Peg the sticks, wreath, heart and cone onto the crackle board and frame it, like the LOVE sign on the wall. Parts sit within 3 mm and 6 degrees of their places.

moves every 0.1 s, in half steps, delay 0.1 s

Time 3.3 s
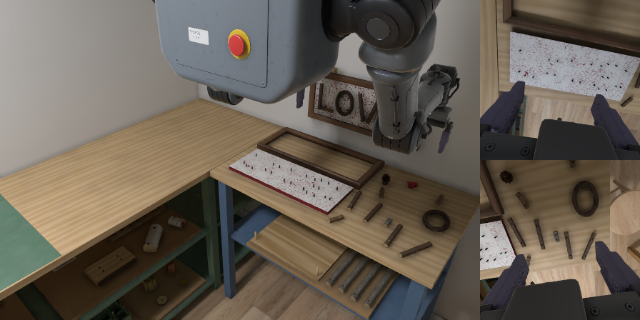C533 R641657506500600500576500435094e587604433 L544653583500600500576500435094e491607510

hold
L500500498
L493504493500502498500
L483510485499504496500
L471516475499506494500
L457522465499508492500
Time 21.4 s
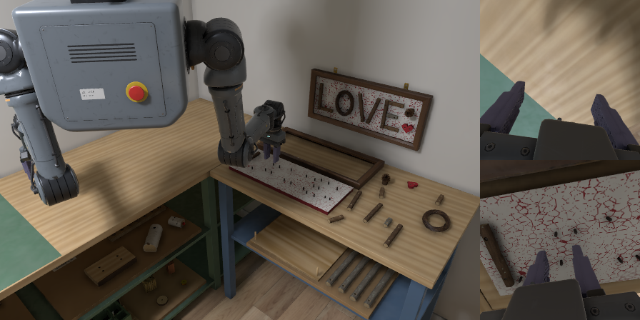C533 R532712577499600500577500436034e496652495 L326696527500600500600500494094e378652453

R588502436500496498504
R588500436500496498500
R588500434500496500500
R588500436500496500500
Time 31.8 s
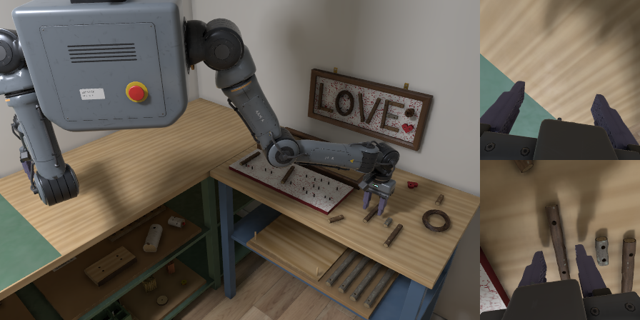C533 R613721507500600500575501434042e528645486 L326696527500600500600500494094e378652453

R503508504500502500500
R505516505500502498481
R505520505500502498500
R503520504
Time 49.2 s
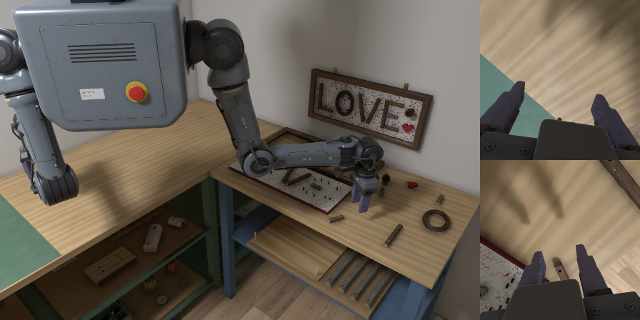C533 R599712500500600500523500403044e511651483 L326696527500600500600500494094e378652453

R538500449500464500500
R537500447500466500500
R541498444500466498500
R542500442500464498500
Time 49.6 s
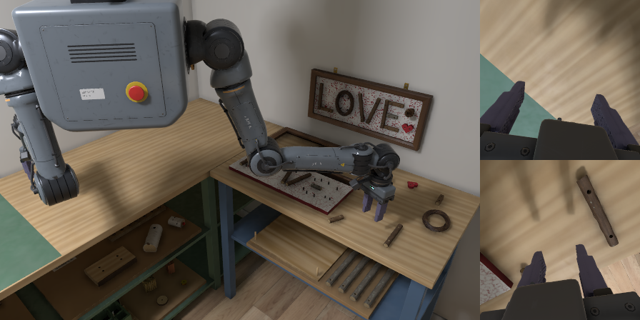C533 R607712489499600500549501413044e518649481 L326696527500600500600500494094e378652453

R540512442498466500500
R537524447500470500500
R524536465500476500500
R509540484500484500500
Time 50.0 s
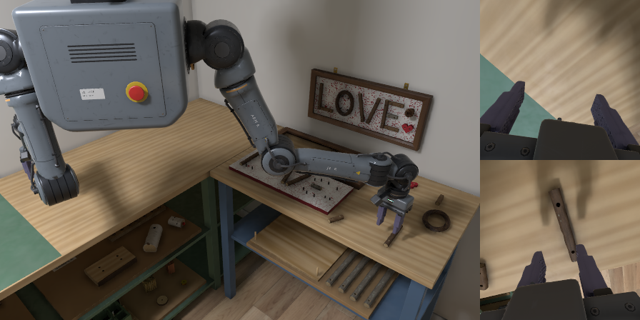C533 R617716475500600500571501430044e529644475 L326696527500600500600500494094e378652453

R501526496
R500508500500498498500
hold
hold
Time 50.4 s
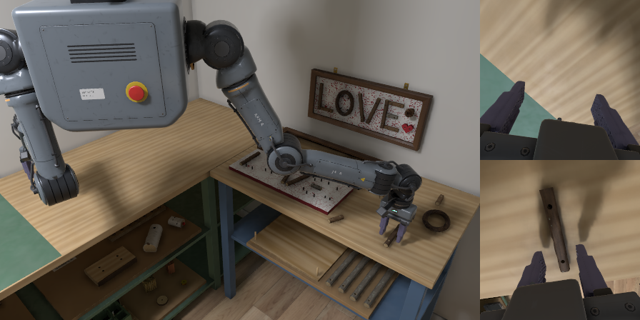C533 R618721474500600500575500434044e530644475 L326696527500600500600500494094e378652453

R502508500500498500500
R502518500500496500479
R502520500
R500520500
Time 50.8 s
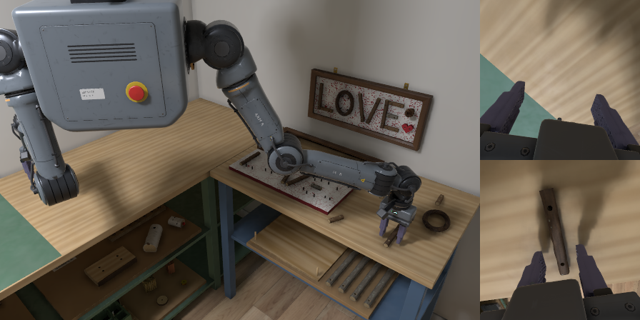C533 R618723474500600500576500435044e531643474 L326696527500600500600500494094e378652453

R500512500
hold
hold
R500500500500500500477
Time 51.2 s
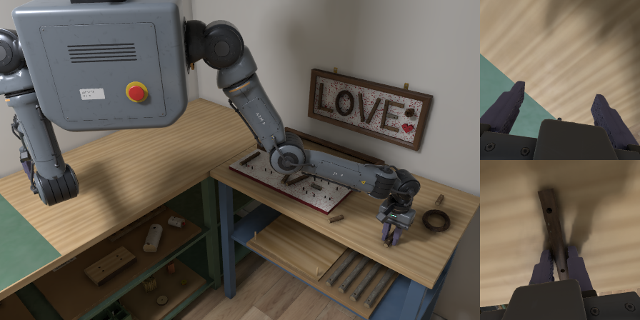C533 R618725474500600500576500435023e532643474 L326696527500600500600500494094e378652453

R500500500
hold
hold
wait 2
R500476500
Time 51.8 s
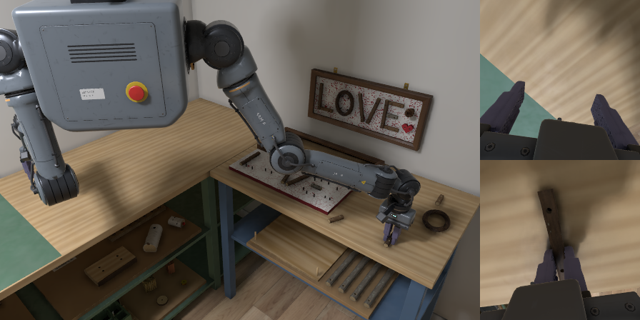C533 R618725474500600500576500435015e532643474 L326696527500600500600500494094e378652453

R497452505
R481444522
R465448541
R448468560
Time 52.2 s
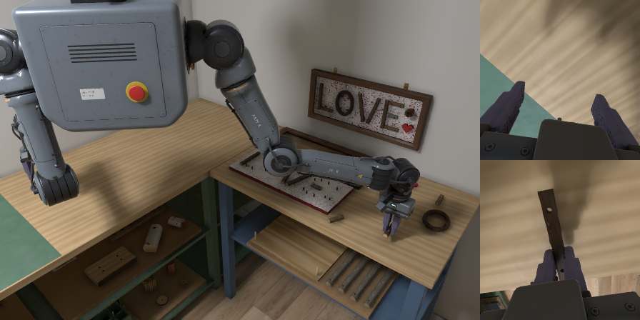C533 R614714479501600500576500435015e524647477 L326696527500600500600500494094e378652453

R436488574
R429498582
R429502582
R431502581
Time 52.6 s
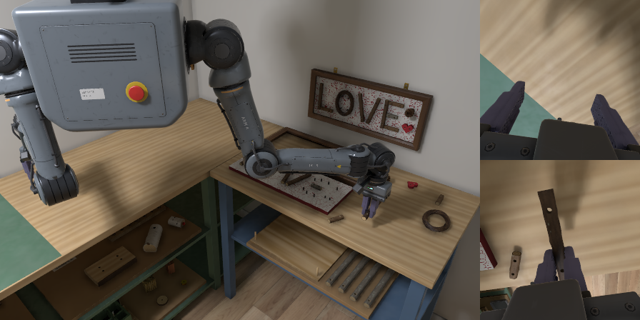C533 R601712494501600500576500435015e514650480 L326696527500600500600500494094e378652453

R433500579500502502500
R431500579
R431500579
R431502579
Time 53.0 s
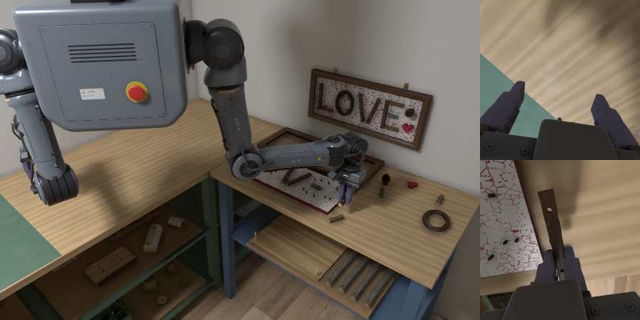C533 R586712511500600500576500435015e502653482 L326696527500600500600500494094e378652453

R433502579
R433500579500502500500
R433500579
R438500572
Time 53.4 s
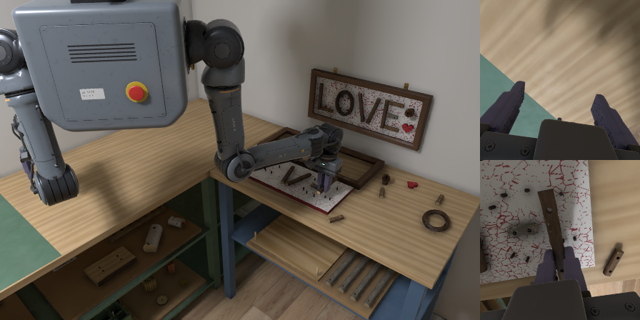C533 R571712529500600499575500434015e495654481 L326696527500600500600500494094e378652453

R448502562
R461512545
R473520531
R486518515
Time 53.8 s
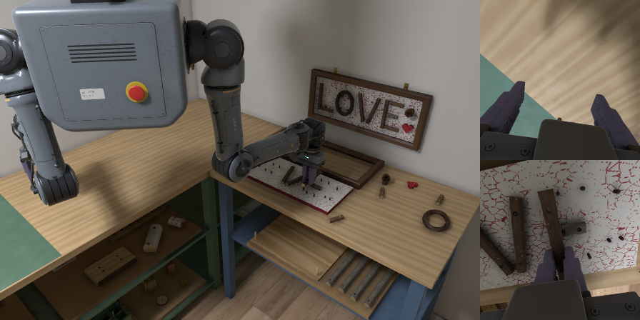C533 R561714541500600499575500434015e494654481 L326696527500600500600500494094e378652453

R497512505
R500508500
R502504500
R500504500
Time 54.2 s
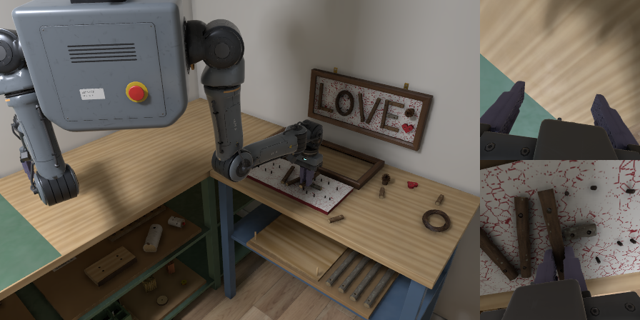C533 R560717543500600500575500434015e494654482 L326696527500600500600500494094e378652453

hold
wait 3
R500502498
R500504498
R500504498
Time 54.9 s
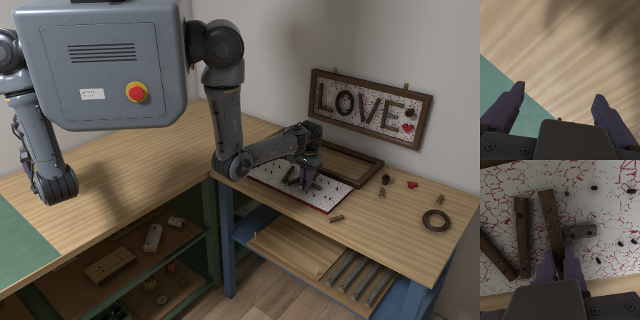C533 R560717543500600500575500434015e493654482 L326696527500600500600500494094e378652453

R500504500
R500504500
R500504500
R500504500
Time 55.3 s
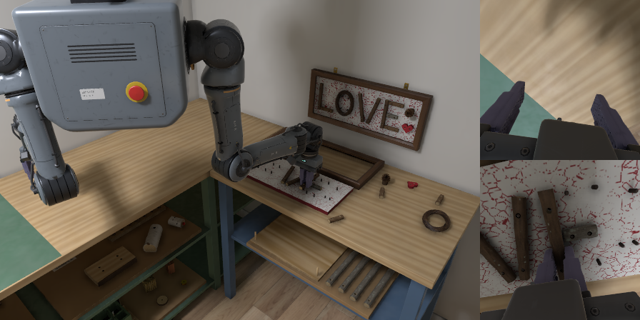C533 R560718542500600500575500434015e493654482 L326696527500600500600500494094e378652453

R500508500
R500512500
R500512500
R500512500
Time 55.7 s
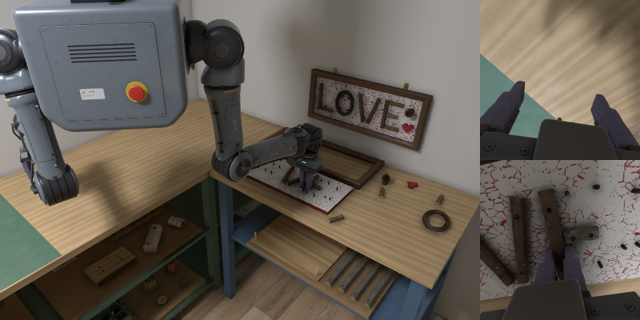C533 R560720542500600500575500434015e494654482 L326696527500600500600500494094e378652453

hold
hold
R500502500500500500510
R500502500500500500509
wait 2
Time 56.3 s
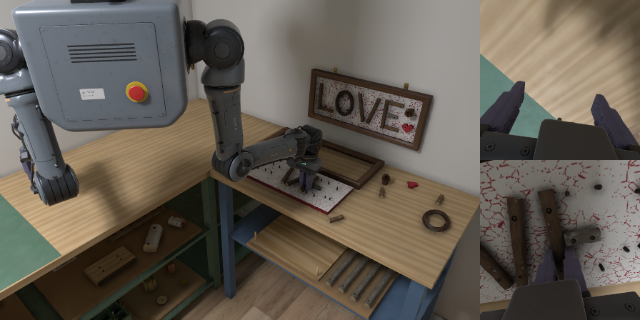C533 R560721542500600500575500434015e494654482 L326696527500600500600500494094e378652453

hold
hold
R502496500
R502478498
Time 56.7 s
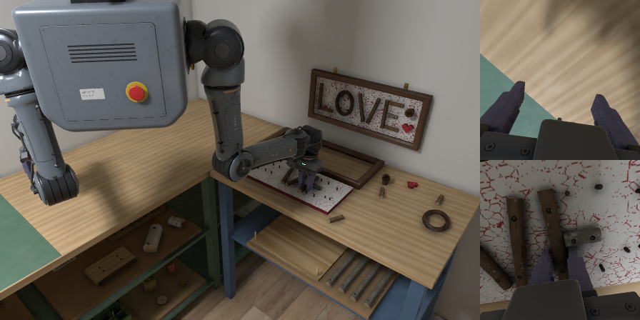C533 R560722542500600500575500434024e494654482 L326696527500600500600500494094e378652453

R505462491500502500505
R513460471500508500500
R523466449500516500513
R534480431500522500500
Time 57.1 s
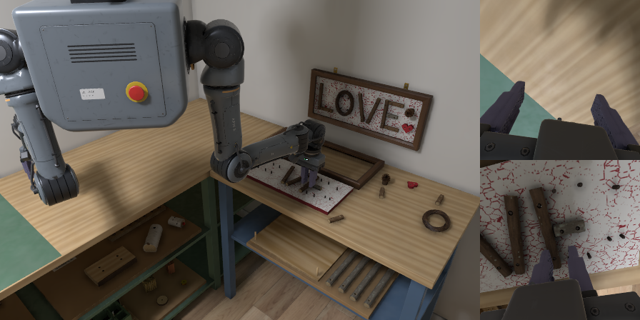C533 R562714538500600500572500431024e493654481 L326696527500600500600500494094e378652453

R543494419500526500515
R544500415500528500500
R541500413500530500500
R542500415500530500500
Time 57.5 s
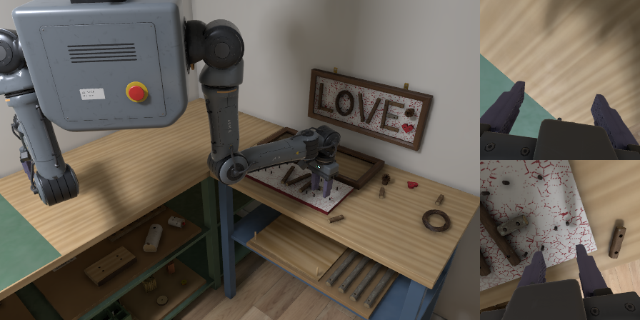C533 R572712518500600501554501416044e490654479 L326696527500600500600500494094e378652453

R542502417498528500500
R538514430498522500500
R529526446500518500500
R515536469500514498500
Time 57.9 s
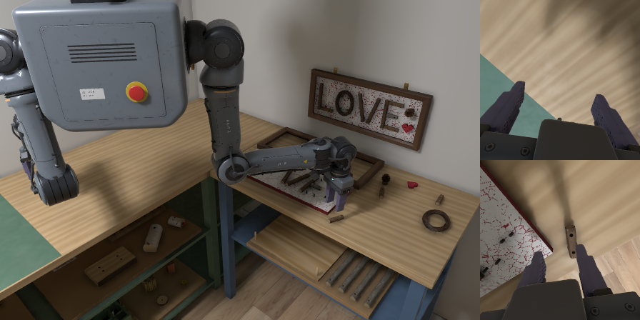C533 R579714503499600500540500408044e492654479 L326696527500600500600500494094e378652453

R506538487498508498500
R501524496
hold
R500500500
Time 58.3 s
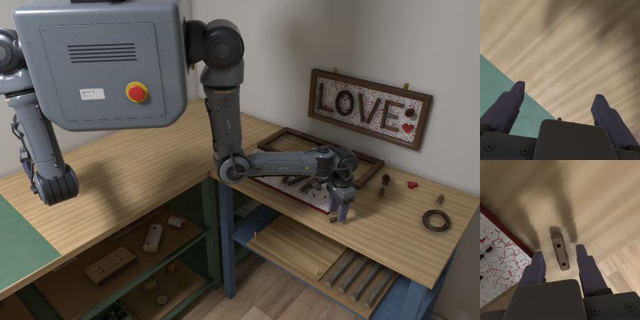C533 R581721500500600500535500406044e493654479 L326696527500600500600500494094e378652453

hold
R500500500500500500497
R498502498502494500500
R495506497502490500500
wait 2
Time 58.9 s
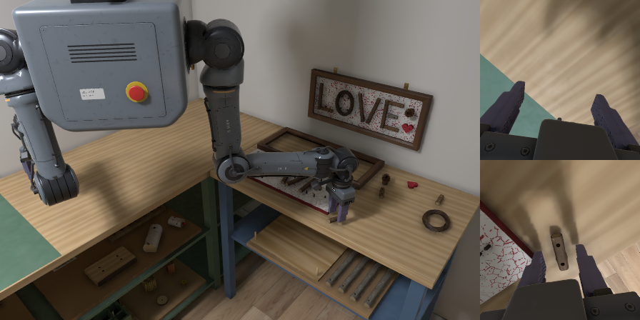C533 R580721500500600500539500408041e492654480 L326696527500600500600500494094e378652453

R502508500
R500516500500500500482
R500518500
R500514500
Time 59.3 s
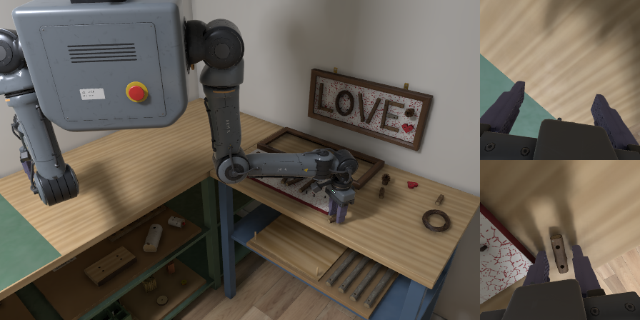C533 R580723500500600500539500408027e493654480 L326696527500600500600500494094e378652453

R500508500
hold
hold
R500500500500500500477
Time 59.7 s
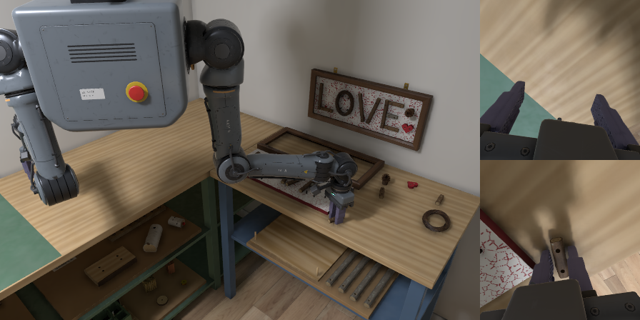C533 R580725500500600500539500408023e493654480 L326696527500600500600500494094e378652453

hold
hold
hold
hold
hold
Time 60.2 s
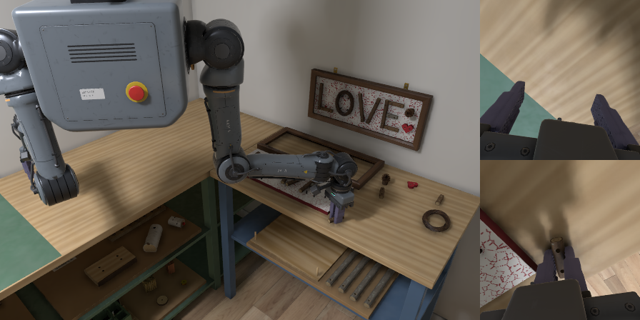C533 R580725500500600500539500408015e493654480 L326696527500600500600500494094e378652453

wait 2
R500476502
R497450507500498500500
R486442525498488500500
R474448545498478502500
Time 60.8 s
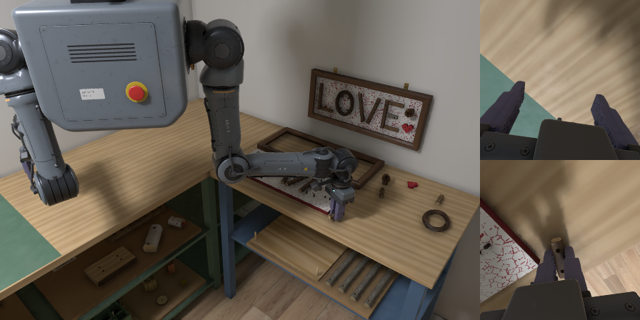C533 R580720501501600501540500408015e492654479 L326696527500600500600500494094e378652453

R466468563500470502500
R462488572500464500500
R460498570500462500500
R461500564502462500500
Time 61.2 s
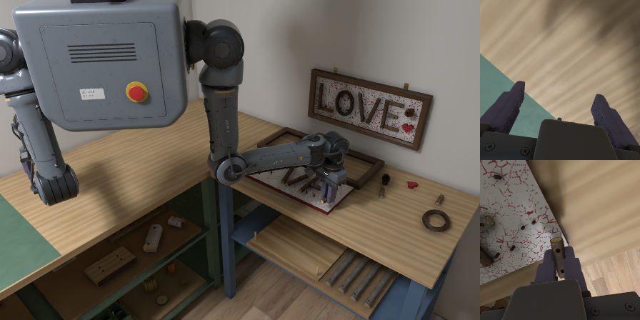C533 R573712513500600500559499419015e490654478 L326696527500600500600500494094e378652453

R462500562502462502500
R463500557500462502500
R463500555500464500500
R462500551500464500500
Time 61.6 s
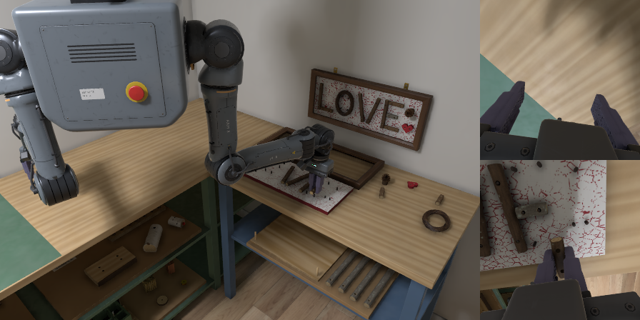C533 R565712527500600500580500440015e489654478 L326696527500600500600500494094e378652453

R462500549500462500500
R464500547500462500500
R462500547502464500500
R461500545502464502500
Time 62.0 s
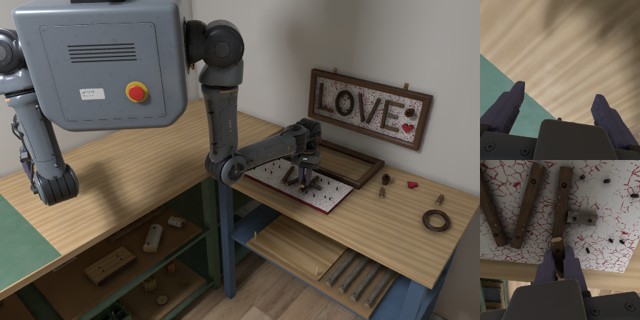C533 R555712540500600500595499468015e489654478 L326696527500600500600500494094e378652453

R459500546500462502500
R459500546500462500500
R459500544500464500500
R457500542500464500500
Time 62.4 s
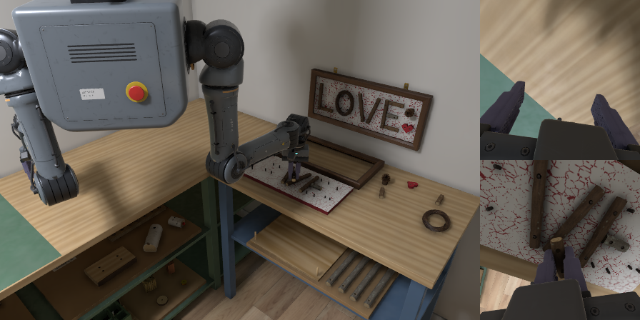C533 R548712549500600500600500493015e490654480 L326696527500600500600500494094e378652453

R455500543500462500500
R455500543500462500500
R454500541500464500500
R450498541500464502500
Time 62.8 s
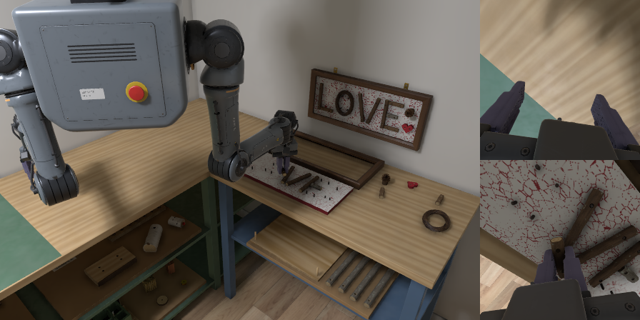C533 R537712559500600500597500525015e491654482 L326696527500600500600500494094e378652453

R447500542500462502500
R445500542500462500500
R440500541502462500500
R436500542500464500500
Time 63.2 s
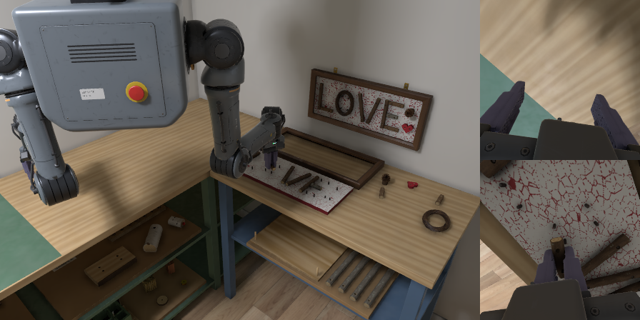C533 R526712567500600500588500548015e492654485 L326696527500600500600500494094e378652453

R432500542500466500500
R434500542500468502500
R447512532500474502500
R465520522500484500500
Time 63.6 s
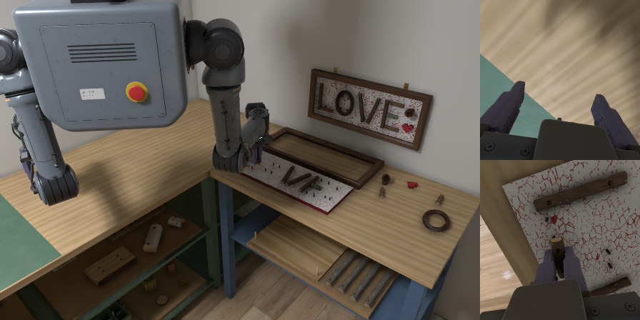C533 R510713578500600500570500572015e492653491 L326696527500600500600500494094e378652453

R484520511500492500500
R496512503
R500508500
R500504500
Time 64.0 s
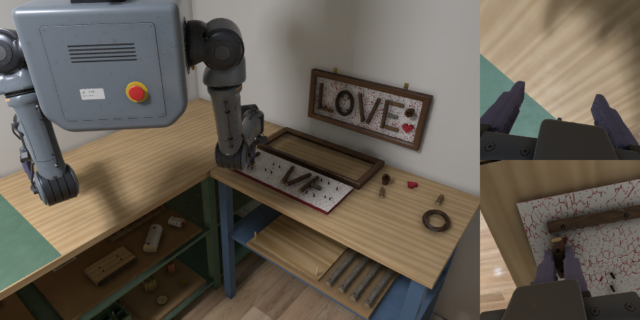C533 R507716580500600500566500575015e494653493 L326696527500600500600500494094e378652453

R500502500
R500502500
hold
hold
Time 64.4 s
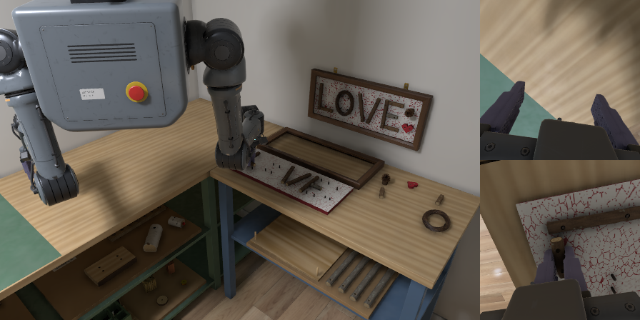C533 R507717580500600500566500575015e494653493 L326696527500600500600500494094e378652453

hold
R500502498
hold
R502502498
R502504500
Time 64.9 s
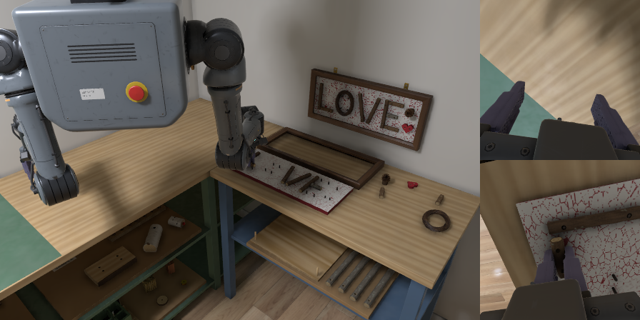C533 R507717580500600500566500575015e494653492 L326696527500600500600500494094e378652453

R500504500
R500504500
R500504500
R500506500
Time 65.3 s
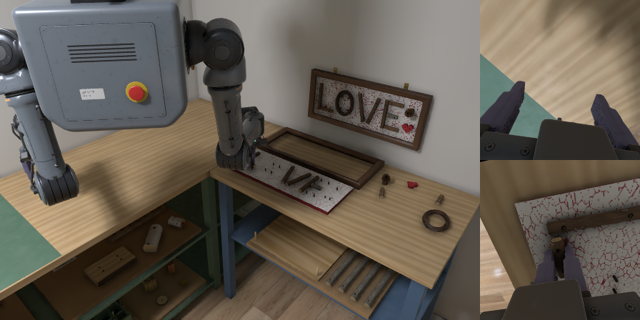C533 R507718580500600500566500575015e494653492 L326696527500600500600500494094e378652453

R500510500
R500512500
R500512500
R500512500
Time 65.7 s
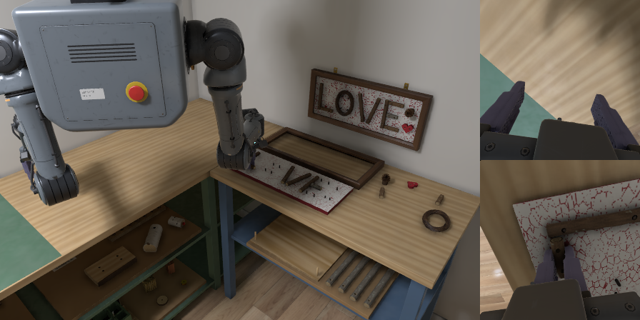C533 R507720580500600500566500575015e495653492 L326696527500600500600500494094e378652453

hold
hold
R500502500500500500510
R500502500500500500509
hold
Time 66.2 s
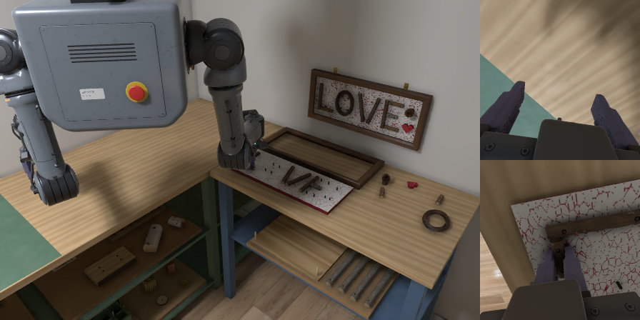C533 R507721580500600500566500575015e495653493 L326696527500600500600500494094e378652453

hold
R500498500
R500478500
R500458500
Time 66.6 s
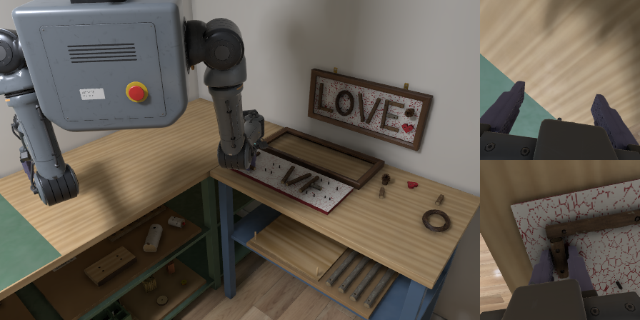C533 R507721580500600500566500575024e496653493 L326696527500600500600500494094e378652453

R500448500
R500450500
R500468500
hold
